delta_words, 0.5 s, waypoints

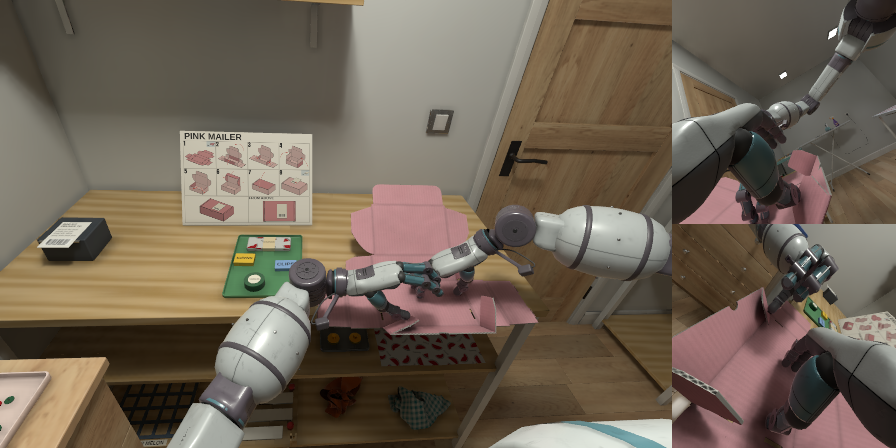R 308 625 630, -2 98 18, -100 0 -7, 84, tips 21 5 154, 30 109 155, 6 111 154. L 217 555 522, 83 56 -1, -56 83 -6, 78, tips 21 -10 153, 30 -108 155, 6 -108 154. Base. Camera 649, 3 56 83, 100 -6 0

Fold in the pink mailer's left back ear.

R left 1 down 21 near 1 tipright 4 open 7t500500500i503514499m500500500 L left 88 up 10 away 36 ccw 7 tipleft 8 open 19t501512500i500490500m500490500 B500500500
